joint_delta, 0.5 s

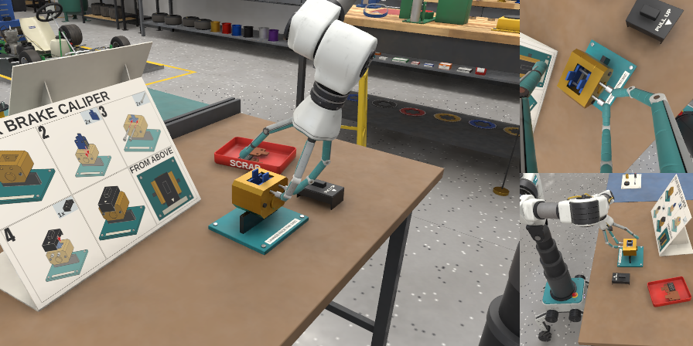R joints 108 30 -123 122 -111 65 102, 446 -77 107, 34 -2 -94, -94 7 -34, 87, tips 0 -114 192, 16 9 200, -15 9 200. Torso joints 392. Base. Camera 74 613 527, 48 -76 -44, -84 -54 2

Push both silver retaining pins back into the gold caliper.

R498505500477508492473499t500500501i500500500m500500500 B500500500
